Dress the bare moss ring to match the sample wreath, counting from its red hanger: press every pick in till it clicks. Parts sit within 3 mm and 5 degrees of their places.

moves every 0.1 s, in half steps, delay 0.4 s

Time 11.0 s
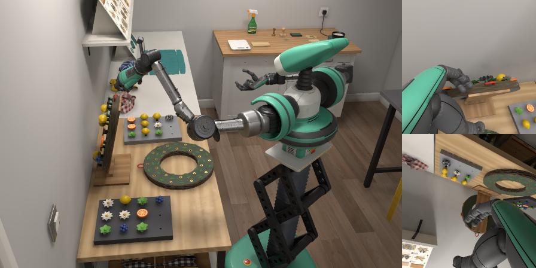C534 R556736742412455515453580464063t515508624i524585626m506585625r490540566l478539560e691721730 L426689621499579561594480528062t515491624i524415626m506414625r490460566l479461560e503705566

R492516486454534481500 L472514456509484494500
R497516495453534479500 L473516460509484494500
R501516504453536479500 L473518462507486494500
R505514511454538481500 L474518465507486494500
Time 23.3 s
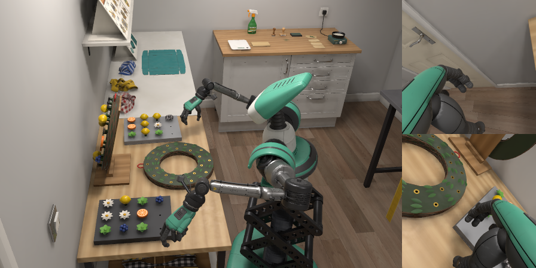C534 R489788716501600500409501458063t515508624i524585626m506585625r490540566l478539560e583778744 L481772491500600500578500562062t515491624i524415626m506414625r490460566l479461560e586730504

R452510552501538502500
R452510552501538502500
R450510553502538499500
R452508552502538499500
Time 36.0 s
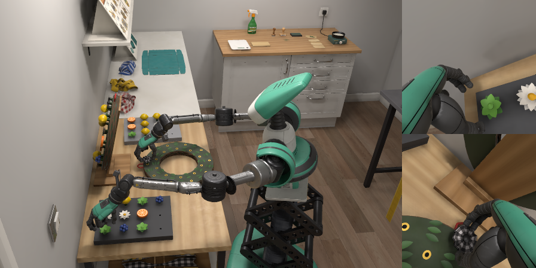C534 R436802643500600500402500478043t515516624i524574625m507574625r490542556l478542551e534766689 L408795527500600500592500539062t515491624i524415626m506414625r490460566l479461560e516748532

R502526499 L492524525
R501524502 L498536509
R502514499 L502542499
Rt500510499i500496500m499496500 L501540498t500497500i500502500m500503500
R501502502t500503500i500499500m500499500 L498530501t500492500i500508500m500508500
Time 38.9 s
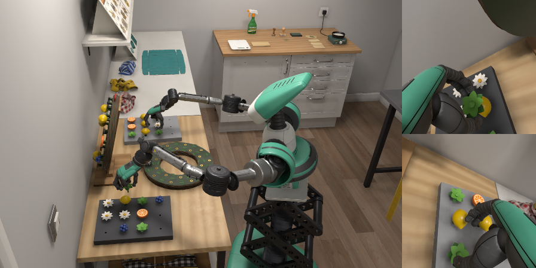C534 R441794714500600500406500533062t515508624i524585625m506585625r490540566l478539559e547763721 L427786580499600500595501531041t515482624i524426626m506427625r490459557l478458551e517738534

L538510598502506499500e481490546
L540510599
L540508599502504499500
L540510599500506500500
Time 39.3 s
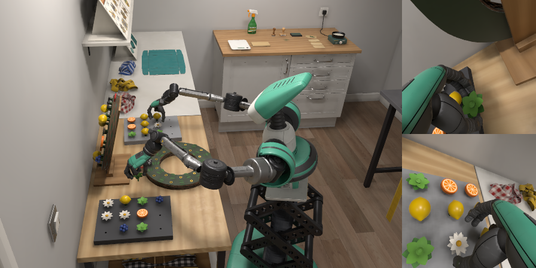C534 R442795730500600500411500545062t515508624i524585625m506585625r490540566l478539559e547762722 L435788600500600499596500528041t515482624i524426626m506427625r490458556l478458551e513737542

L538508596500506500500e485494560
L531508579e490492556
L523504558500502500500
L514502529
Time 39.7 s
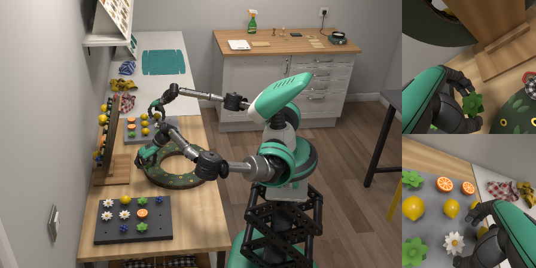C534 R442795731500600500411500546062t515508624i524585625m506585625r490540566l478539559e548762722 L443790620500600500597500525041t515482624i524426626m506427625r490458556l478458551e509736553

hold
L500500500
R500498500
L501502502
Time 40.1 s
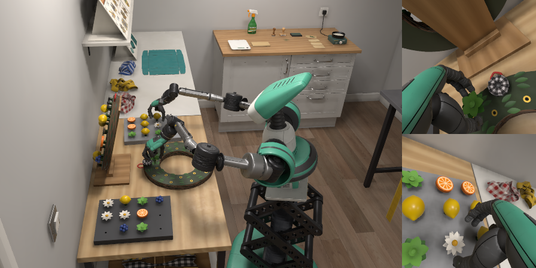C534 R442795731500600500411500546062t515508624i524585625m506585625r490540566l478539559e548762722 L449792635500600499597500522041t515482624i524426626m506427625r490458556l478458551e508735562

L505516505
L508534508
L505536505
R500500500 L502528501
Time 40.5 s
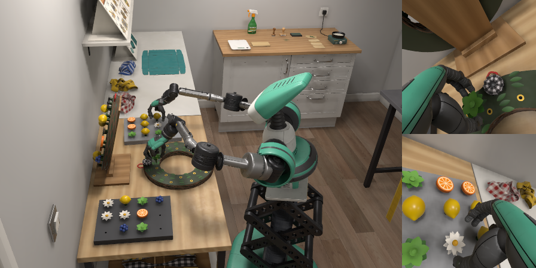C534 R442795731500600500411500546062t515508624i524585625m506585625r490540566l478539559e548762722 L449792636500600500597500522041t515482624i524426626m506427625r490458556l478458551e508735562

L499520496
L498514494
L498510494
L499508498
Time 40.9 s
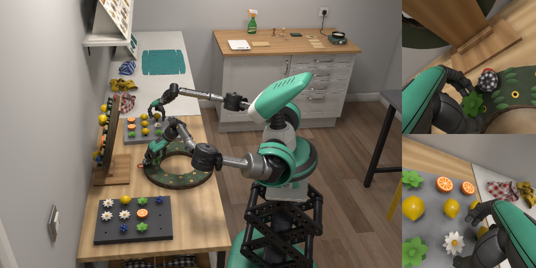C534 R442795731500600500411500546062t515508624i524585625m506585625r490540566l478539559e548762722 L450798637500600500597500522041t515482624i524426626m506427625r490458556l478458551e507738563

L500506500
L500504500
hold
hold
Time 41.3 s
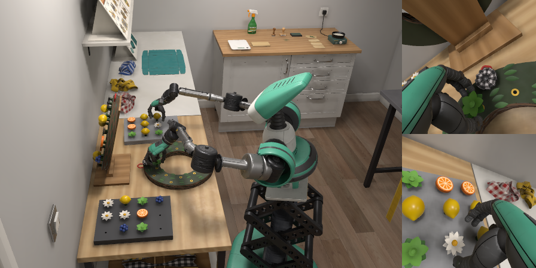C534 R442795731500600500411500546062t515508624i524585625m506585625r490540566l478539559e548762722 L450801636500600500597500522041t515482624i524426626m506427625r490458556l478458551e507739562

hold
R501522502 L502510499
R501542502 L504520501
R501552502 L502526501
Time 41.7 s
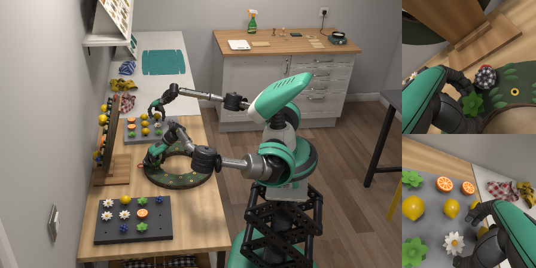C534 R442795731500600500411500546062t515508624i524585625m506585625r490540566l478539559e548762722 L450802636500600500597500522041t515482624i524426626m506427625r490458556l478458551e506739562

R501542502t500503500i500497500m500497500 L502524501e499506502
R502528501t500509500i500492500m500492500 L504516499e500500500
R502516499t500513500i500488500m500488500 L504508499t500491499i500505499m500504499r500499500
Rt500512500i500488500m500488500 L502502499t500497500i500502500m500501500
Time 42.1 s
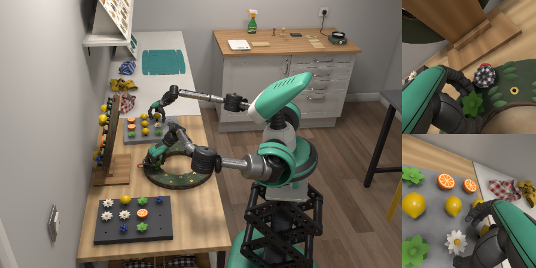C534 R442801731500600500411500546062t515508624i524585625m506585625r490540566l478539559e548765723 L450804636500600500597501523041t515482624i524426626m506426625r490458556l478458551e506741563

Rt500510500m500490500 L502494501t500501500i499500500m500500501r500501500
Rt500501500i499499500m500500499 L502494501t500502500i499499500m500499500r500501500
R500498500t501506499i499499499m500499499r500500499l501500499 L501492502t500502500i500498500m500498500
R502486499t501511498i499497499m500497498r500500497l501500497 L500478500t500503500i500498500
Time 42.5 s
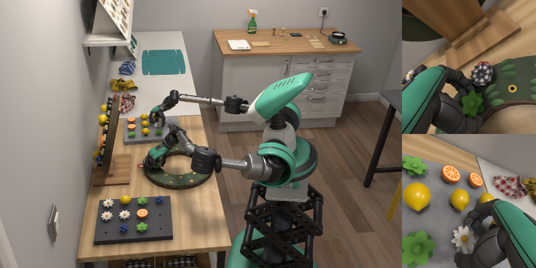C534 R442806731500600500411500546044t515517624i524576626m506576625r490540566l478539559e549767723 L450806636499600500597501523041t515482624i524425625m506426625r490458556l478458551e506740563

R500468500t501512498i499495499 L500460500t500503500i500497500m500497500
R500446500t501512498i499493499m500494499r500500497 L502442499t500502500i500498500
R505436497500498500500r500500497l501501497 L498434492i500497500m500497500r500501502l500500502
R529452476500490500500e522486529 L480452464t500506500i500493500m500493500r500501506l500501503e509480473
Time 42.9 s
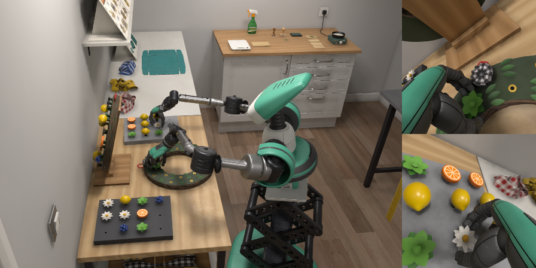C534 R442806731500600500411500546043t515517625i524575625m507575625r490540565l479539559e548767723 L450805636500600500597500522046t515484624i524423626m506424625r490458556l478458551e506740563

R554474455500480500500t500512498r500500497 L463484429r500501505l501503504e511492454
R573490438500470500500i500493499r500501497l500500498 L453500407l501502505
R581494429500466500500 L449502402i500499500r500500502l500500503
R586498426499466498500 L449502400r500500502l500500503
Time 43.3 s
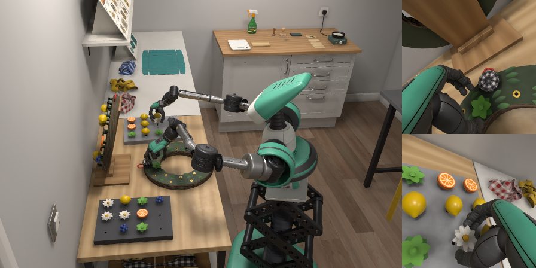C534 R442795730500600500411500545042t515518624i524574625m507575625r490540561l479540555e549763725 L450793635500600500597500522051t515487624i524420626m506420625r490459557l478459552e508736560

R586498426499466498500m499494498r500501498l500501498 L449502400r500500502e517510446
R584496426498466499500 L449502400500500500500r500500502e518508452
R586498426498466499500 L449500400r500500502l501500501e516510459
R586496426499466498500t501512498i499494499m500494499r499501499l500501499 L449500400r500500502e515514463
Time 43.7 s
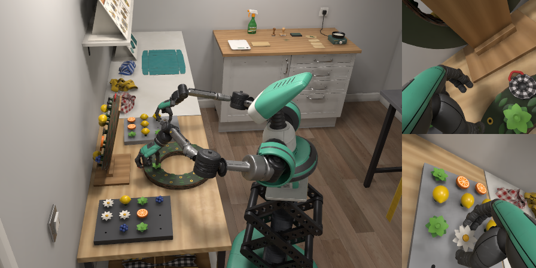C534 R457793718499600501403499526041t515518624i524574625m507575625r490541558l479540553e562767736 L440793617500600500597500522062t515492624i524414626m506415625r490460562l478460557e510738548

R585498424499466498500 L448502398e513512470
R584496424499466498500 L449502400
R586498426499464496500e533494516 L449502400
R586498426499464496500 L449502400
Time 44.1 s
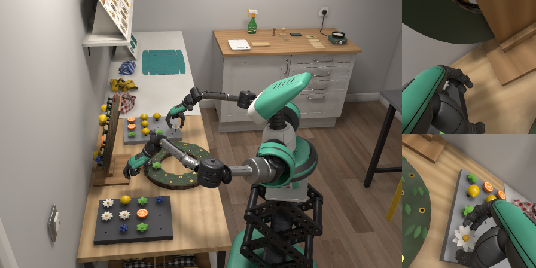C534 R474793703499600500400499503041t515518624i524574625m506574625r490541557l479541551e572769742 L429793596501600500598499522063t515492624i524414626m506415625r490460565l479461559e514740539

R583498429498466499500 L447500400
R569498439498472499500 L449504400
R550498456499480498500 L452504403
R527500476499490498500 L458504420
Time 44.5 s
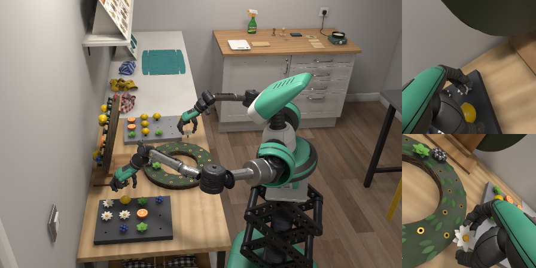C534 R492792688500600501402500479041t515518624i524574625m506574625r490542556l478542551e579768746 L418794576501600500598499522063t515492624i524414626m506415625r490460566l479461559e515743535

L469504444
L484504471
hold
L500498500
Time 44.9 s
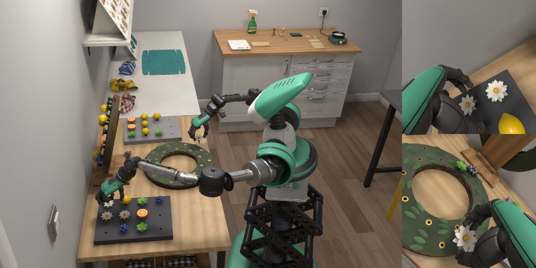C534 R504792677500600501407500462041t515518624i524574625m506574625r490542556l478542551e581768747 L408795556501600501598499522063t515492624i524414626m506415625r490460566l479461559e513747538

hold
hold
hold
R505520497
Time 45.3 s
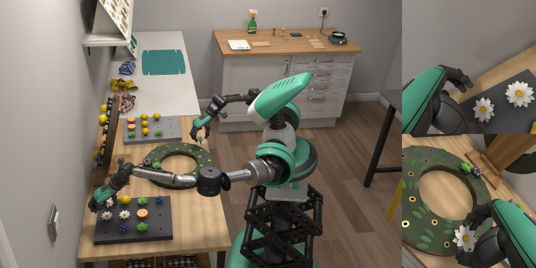C534 R505792676500600500408500462041t515518624i524574625m506574625r490542556l478542551e581768747 L404795551501600501598499522063t515492624i524414626m506415625r490460566l479461559e512748539

R511538495500498500500
R509540496
R504528499
R498520501
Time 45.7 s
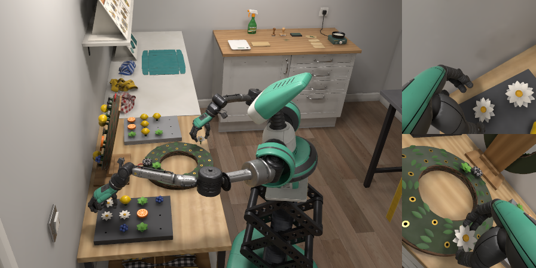C534 R505793676500600500408500462041t515518624i524574625m506574625r490542556l478542551e582769747 L404795551500600500598500522063t515492624i524414626m506415625r490460566l479461559e512748539

R495516503
R495510503
R497508503
R500506500
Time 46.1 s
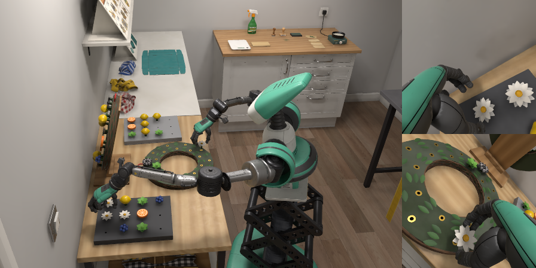C534 R506800675500600500408500461041t515518624i524574625m506574625r490542556l478542551e584771747 L404795551500600500598500522063t515492624i524414626m506415625r490460566l479461559e512748539

hold
R502504499
R500502500
hold
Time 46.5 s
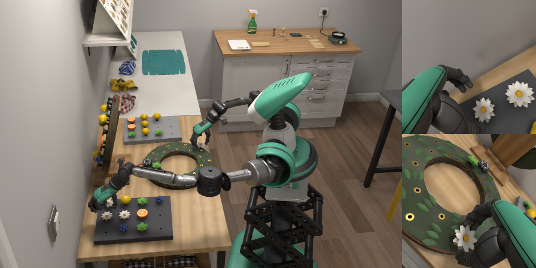C534 R505802676500600500408500461041t515518624i524574625m506574625r490542556l478542551e584771747 L404795551500600500598500522063t515492624i524414626m506415625r490460566l479461559e512748539

hold
R502508499 L502520499
R501518498 L502542499498500501500e501508496
R501526498 L502552499
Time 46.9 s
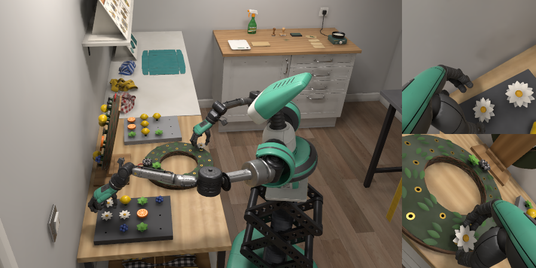C534 R505802676500600500408500461041t515518624i524574625m506574625r490542556l478542551e584772747 L404795551500600500598500522063t515492624i524414626m506415625r490460566l479461559e512748539

R500524500 L501542502t500496500i500502500m500503500
R501516502 L500530500t500491500i500507500m500508500
R501510502t501509499i499496500m500496499r500501500 L500518500t500487500i500511500m500512500
R501504502t500503500i500499500m500499500 Lt500488500i500511500m500512500
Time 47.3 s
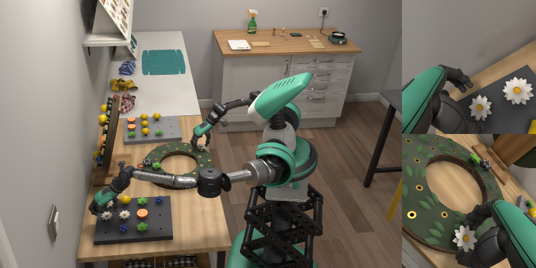C534 R505805675500600500408500461041t515518624i524574625m506574625r490542556l478542551e585773747 L405802551500600500598500522063t515492624i524414626m506415625r490460566l479461559e512749539

R501496502t500499500i500501500m500501500r500499500 Lt500490500i500512500m500510500
Rt500498500i500501500m500501500r500499500 Lt500499500i500500499m500500499
R500494500t500498500i500501500m500502500 L500498500t501494499i499500499m500501499r500500498l500500499
R500480500t500497500i500502500m500502500 L500486500t501488498i499501499m500503498r500500497l500500497
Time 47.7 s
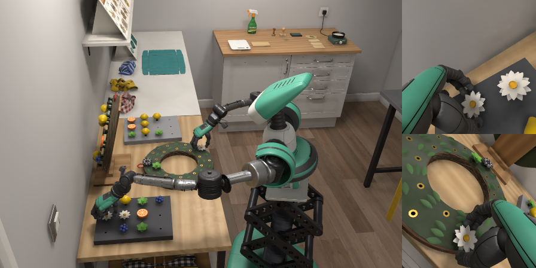C534 R505806675500600500408500461042t515517624i524574626m506574625r490543556l478542551e585773747 L405806551500600500598500522043t515482624i524424626m506425626r490460566l479461559e512751539

R500462500t500497500i500503500m500503500e492482500 L500470500t501489498i499503500l501500497
R500442500t500498500i500504500m500503500r500500501l500500501 L500448500t501488498i500506499m500507498r500500497
R495434503500504500500m500503500r500499502l501497503 L503434505r500500497l501499498
R468454519500514500500t500495500i500507500m500507500r500499506l501498505 L519438532500498500500t500489498l500500498
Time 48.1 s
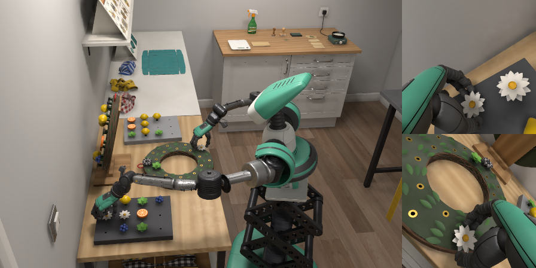C534 R505804676500600500408500461047t515515624i524576626m506577625r490542556l478542551e584772747 L405806551500600500598500522042t515482624i524425625m506425625r490460564l479461558e512751539

R435484538500526500500r500499505l500499503 L535448561500496500500m500507499r500500497l500500498
R416500551500534500500l500500502 L546456579500494500500l500500498e514464484
R409502555500538500500r500500502l500500503 L552458588502494499500r500499497l500499498
R407502555500540500500r500500502 L555472593502494499500
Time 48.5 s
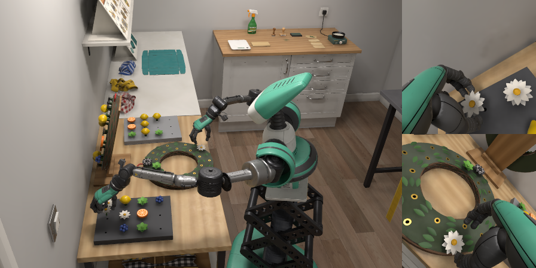C534 R503793677500600500406500465054t515512624i524581626m506581625r490541559l479539553e581769746 L406794553500600500597500523041t515481624i524426625m506425625r490460561l479460555e513746538

R407502555501540502500r500500502l500500503e454494475 L558490594501494498500
R407502555501540502500r500500502 L558504596499494498500t501488498r500499499l500499499
R407502555501540502500r500500502 L559508598499492498500
R409504555501538502500r500500502l501500501 L559512598499492498500e490488525
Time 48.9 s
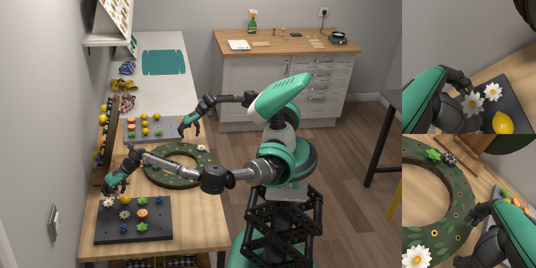C534 R485793688501600500401501489062t515508624i524585626m506585625r490540563l478539557e572770742 L416786570499600500596501527041t515482624i524426625m506426625r490459558l479460553e516740535

R407502555502538501500 L557512599501494498500r500499499l500499499e487488530
R407502555502540501500 L556512597501494498500e487484537
R410502552502538501500 L556514597501494498500
R429504544501530502500 L558512594500494500500
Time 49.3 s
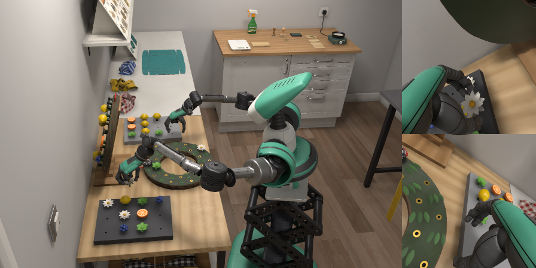C534 R466794699501600499401501517062t515508624i524585626m506585625r490540565l478539559e562768736 L428787589499600500595501532041t515482624i524426625m506426625r490458557l478459552e515738538

R452508529501522502500 L557512591500494500500
R475504515 L547510577499494498500
R491502506503504503500 L536508557e490494540
L518504530
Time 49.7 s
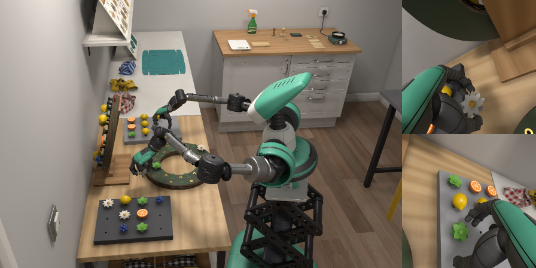C534 R449794710501600499409502541062t515508624i524585626m506585625r490540566l479539559e550765725 L440790609500600500593500536041t515482624i524426625m506426625r490458556l478458551e512736546

hold
hold
hold
hold
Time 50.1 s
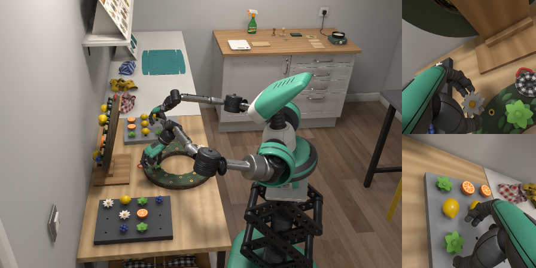C534 R445795712500600500411500545062t515508624i524585626m506585625r490540566l479539559e548765723 L448792621500600499592500539041t515482624i524426625m506426625r490458556l478458551e509735554

hold
L502518501
L505536503
L505538503
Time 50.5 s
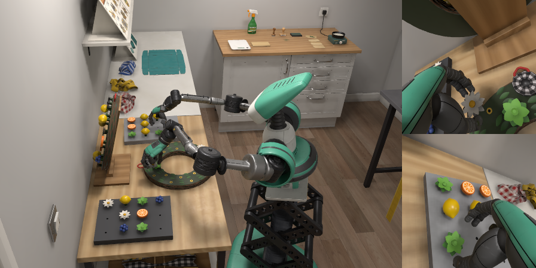C534 R445795712500600500411500545062t515508624i524585626m506585625r490540566l479539559e548765723 L448792621500600500592500539041t515482624i524426625m506426625r490458556l478458551e509735554

L502528499
L501520498
L498516494
L498510494
L499506496
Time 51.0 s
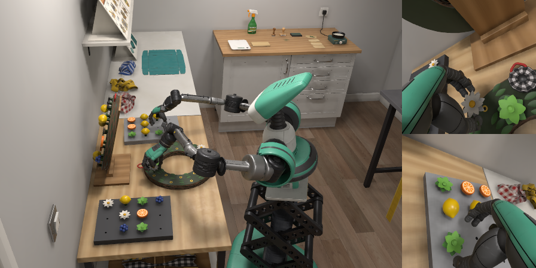C534 R445795712500600500411500545062t515508624i524585626m506585625r490540566l479539559e548765723 L448798622500600500592500538041t515482624i524426625m506426625r490458556l478458551e509738554

L500504500
L500506500
hold
hold
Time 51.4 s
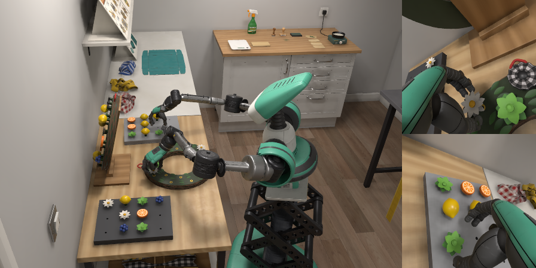C534 R445795712500600500411500545062t515508624i524585626m506585625r490540566l479539559e548765723 L448801621500600500592500539041t515482624i524426625m506426625r490458556l478458551e508739554

R499498498
hold
L500500500
R500500500 L501508502
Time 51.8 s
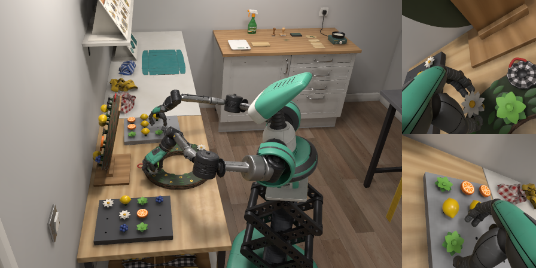C534 R445795712500600500411500545062t515508624i524585626m506585625r490540566l479539559e548765723 L448802621501600500592500538041t515482624i524426625m506426626r490458556l478458551e508739554

R500504500 L501518502501500502500e499498504
R500522500 L501526502e499504502
R501540502 L500524500
R499548502 L500514500
R498544501t500503500i499497500m500497500 Lt500491499i499503500m500505499
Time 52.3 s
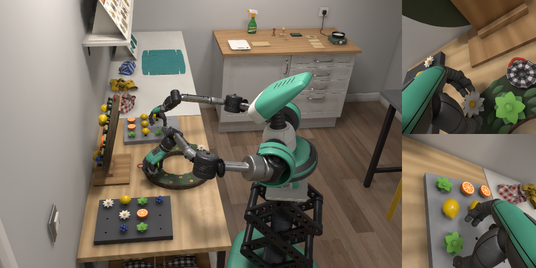C534 R445795712500600500411500545062t515508624i524585626m506585625r490540566l479539559e548765723 L448804621500600500592500538041t515482624i524426625m506426626r490458556l478458551e508739554

R498532499t500509500i499492500m500492500 L499504498t500497500i500501500m500502500
R499518498t500512500i500488500m500488500 L499498498t500501500i500499500m500499500
Rt500511500i500488500m500488500 L499496498t500501500i500499500m500498500
Rt500510500i500493500m500489500 L501494498t500501500i500498500m500498500
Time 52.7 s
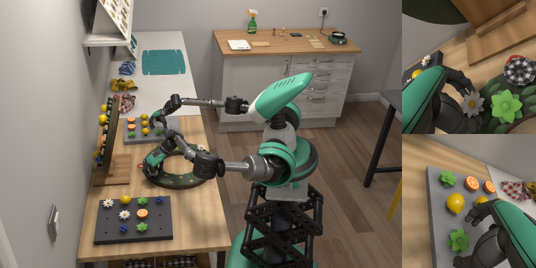C534 R445804712500600500411500545061t515509624i524584626m506585625r490540566l479539559e549769723 L448806621499600500592501538041t515482624i524426625m506426625r490458556l478458551e508740554

Rt500501500i500499500m500500499 L501480498t500502500i500497500m500497500
R501496502t501506499i500499499m500499499r500500499l500500499 L500462500t500503500i500496500m500497500
R500486500t501511498i499496499m500497498r500500497l500500497 L500442500
R500468500t501512498i499495499m500495499e497480503 L500434494t500501500i500498500m500497500r500502503l500500502e511472493
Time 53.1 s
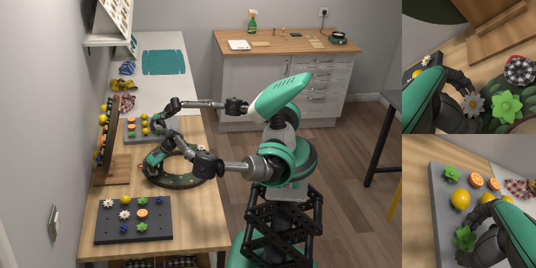C534 R445806712500600500411500545042t515517625i524573626m506574626r490540566l479539559e549770723 L448805621500600500592500539045t516485624i524425625m506424625r490458556l478458551e508740554

R500448500t500512498i499493499m500493499r500500497 L499454465500508500500t500505500i500493500m500493500r500502506l501502505e519478462
R501436496i499492499r500500497l501501498 L496482431500516500500r500500505l501503505
R502450462500498500500l501501498 L490500406500522500500r500500503l501502505
R504474429500494500500r500500497l501501498 L482502399500524500500r500500502l500500503
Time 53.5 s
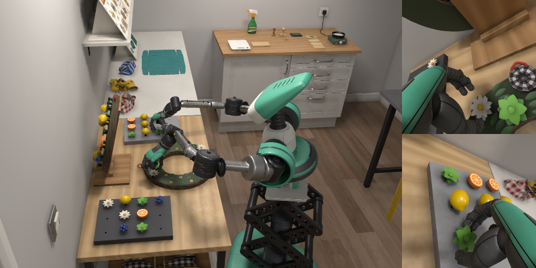C534 R445804712500600500411500545042t515518624i524574625m506575625r490540564l479539557e549768723 L448795621500600500592500538051t515487624i524421625m506421625r490458557l478458551e509736553

R504490404500492500500t501512498i500494499m500494498l500500498 L472502400500526500500r500500502l500500502
R504494398500492500500r500501497l500500498 L463500406500528500500r500500502l500500502e539520434
R505496393499490498500 L454502413500528500500r500500502e532516450
R505494393499490498500i499494499r500501498l500501498 L445502417498530501500e522514467
